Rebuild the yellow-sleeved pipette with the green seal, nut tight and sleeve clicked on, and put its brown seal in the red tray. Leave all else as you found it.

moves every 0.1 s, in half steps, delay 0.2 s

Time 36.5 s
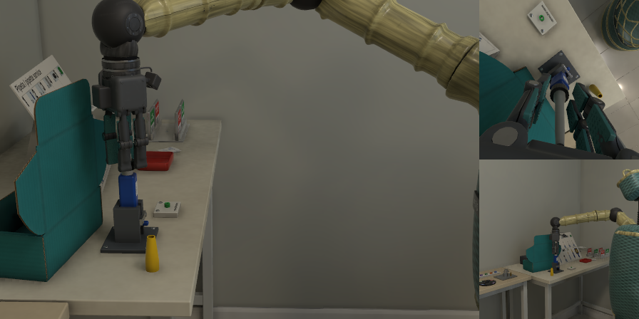C518 R450578498500600500557500418038e536505581

R501498498500500500462
hold
hold
hold
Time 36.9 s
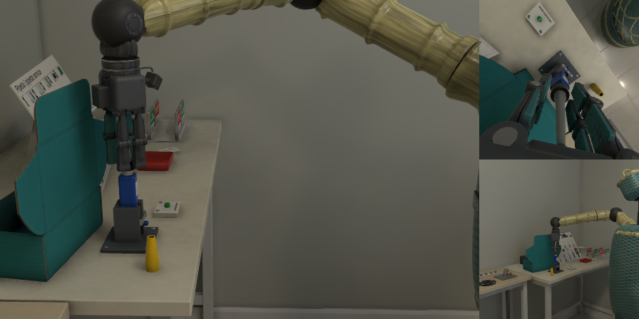C518 R450578498500600500556500417027e536505581

hold
hold
R500500500500476500500
R500500500500450500500
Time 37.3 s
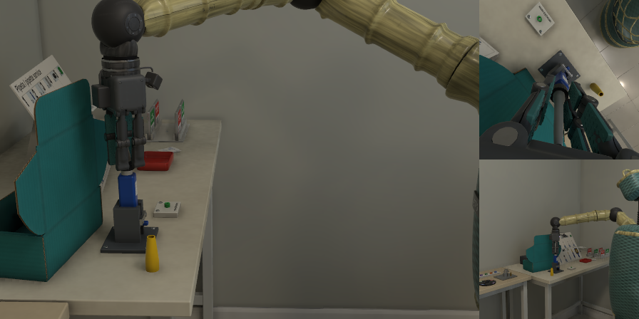C518 R450578498500600500556500417024e536505581

R500500500500426500500
R500500500500406500500
R500500500502396501500
R500500500502394501500
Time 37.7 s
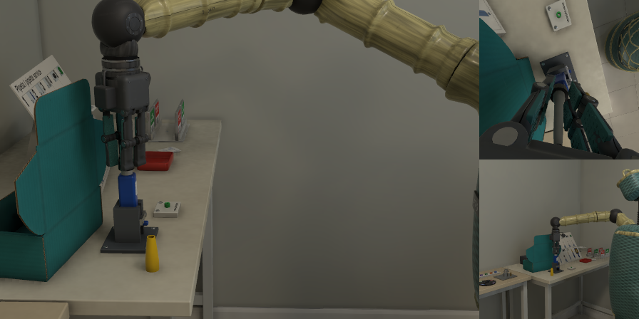C518 R450578498500600500585500447024e535508583

R500500500500392500500
R500500500501392498500
R498500499503394500500
R498500499502394501500
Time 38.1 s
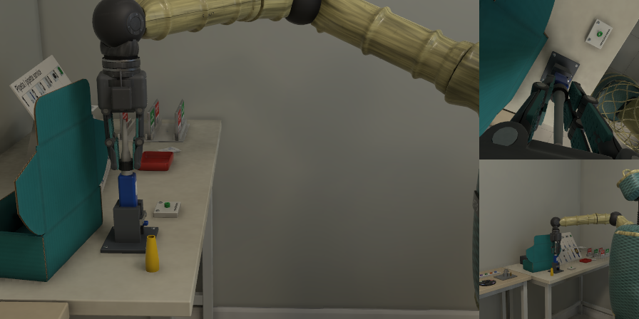C518 R450578498500600499597500524024e534514585

R500500500502394501500e493528508
R500500500500394500500
R500500500500394500500
R500500500502396501500
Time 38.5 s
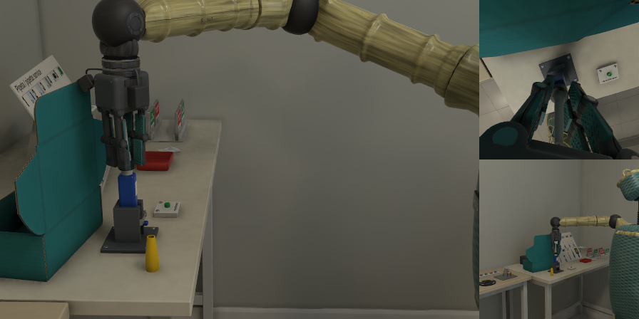C518 R450578498500600500551500586024e533519586

R500500500502414501500
R500500500502440501500
R500500500502468501500
hold
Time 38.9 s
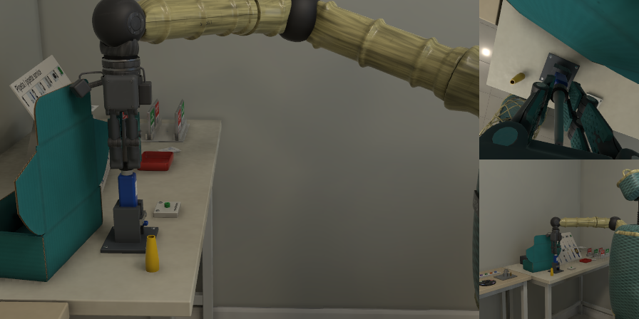C518 R450578498500600499485500599024e532523587

hold
R500500500500500500511
hold
hold
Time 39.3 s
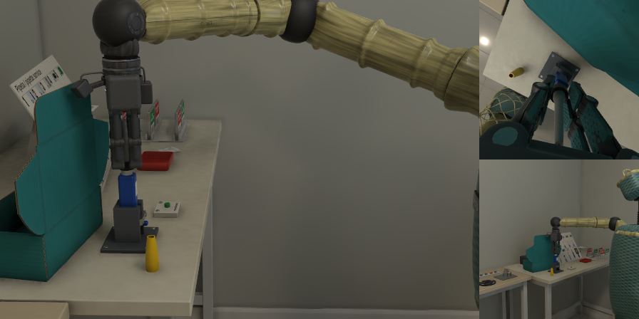C518 R451578498500600500476500597024e532524587

hold
R500498497502502501500
R500494497502516501500
R501490498500530500500
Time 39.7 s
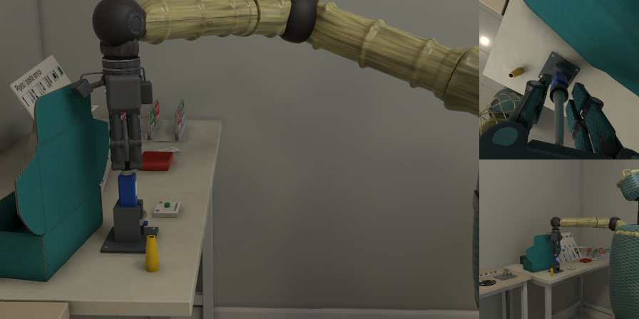C518 R450578498500600500476500597036e532524587

R501486498500536500500
R500486500500538500500
R501488498500538500500
R501488498500534500500e501496498
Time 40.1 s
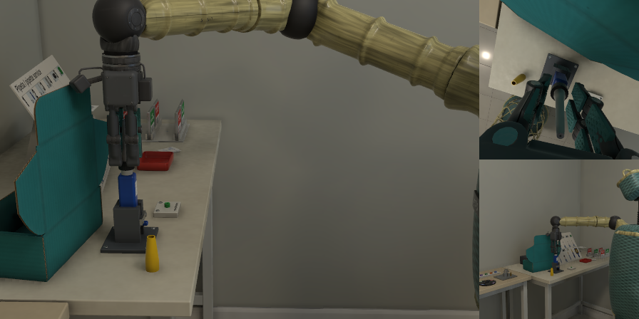C518 R450576497499600500497500600036e532522587

R501492498500520500500
hold
hold
R501498498500500500464
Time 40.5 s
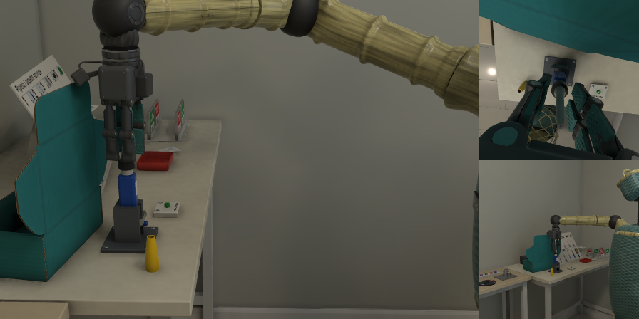C518 R451574497500600500517500598036e532520586

hold
R500500500
hold
hold
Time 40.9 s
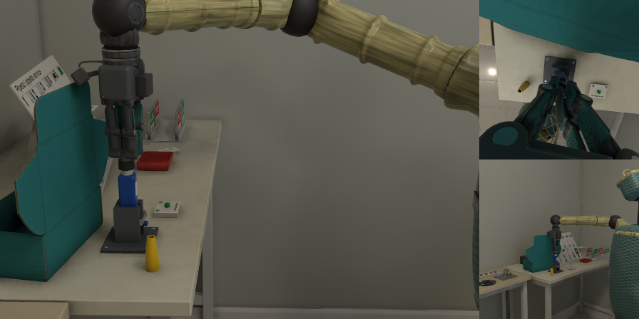C518 R451573497500600500517500598010e532520586

hold
R500496500
R500490500500498500500
R501488498500492500500
R501490498500482500500
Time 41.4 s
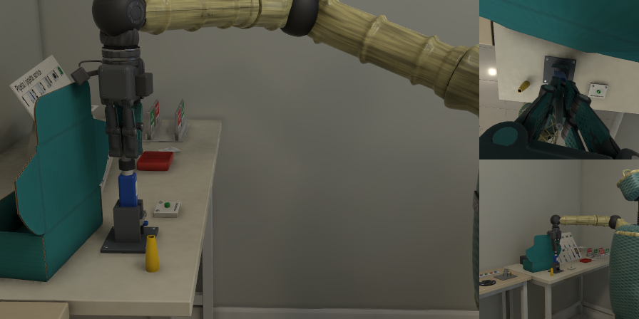C518 R451573497500600500517500598009e533520586

R501494498500466500500
R500496500500452500500
R500496500500446500500
R501498498501444498500
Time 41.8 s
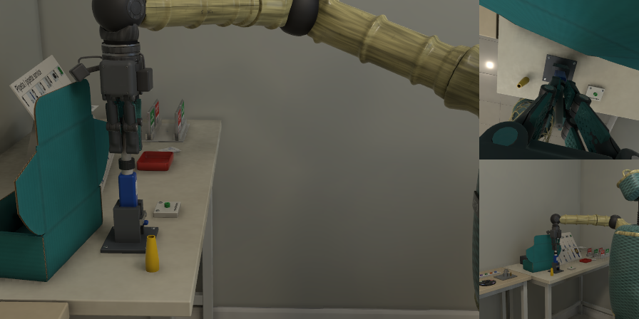C518 R451572497500600500503500600009e533520586

R501500498501444498500
R501498498500446500500
R500496500500454500500
R500498500500462500500
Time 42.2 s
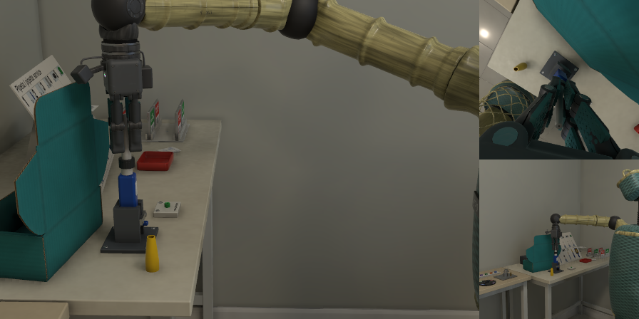C518 R451571497500600500463500593009e532522586

R498500499500478500500
hold
R501498498
hold
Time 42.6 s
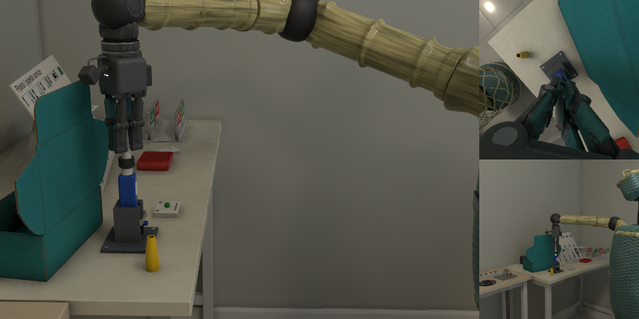C518 R451571497500600500439500579009e532523586

hold
hold
R500488500
R500476500
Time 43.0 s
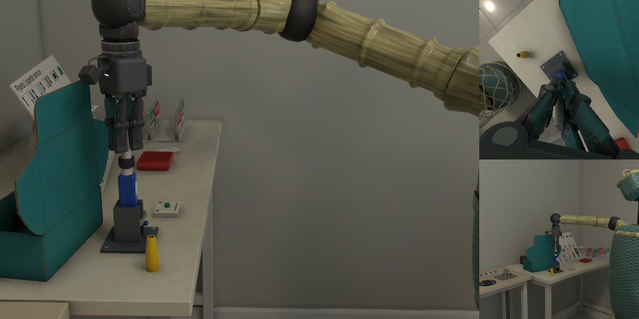C518 R451571497500600500438500579009e532523586

R501464498500506500500
R501460496500514500500
R498456477500522500500
R497462458500530500500
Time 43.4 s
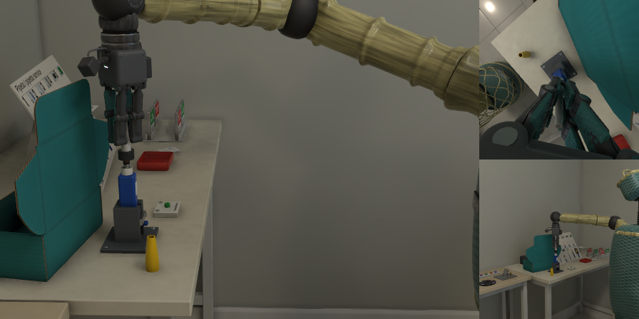C518 R451566497500600500440500580009e532521586

R497502439502534501500
R495544432502534501500
R494570437500534500500
R496578444498534499500e473534471
